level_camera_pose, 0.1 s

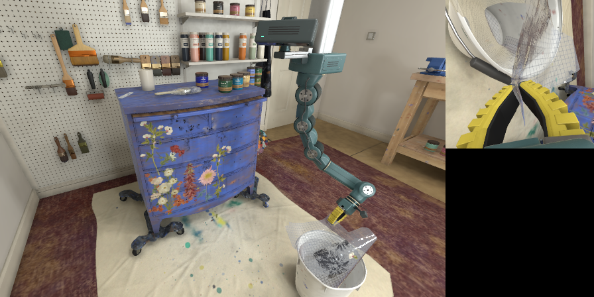R 548 806 723, -66 71 -25, -65 -70 -30, 0. Base. Camera 1119, 0 47 88, 100 -1 0
R637702431434571475435430470000 B500500500

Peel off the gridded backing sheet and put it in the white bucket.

R637695428438573472439432459001
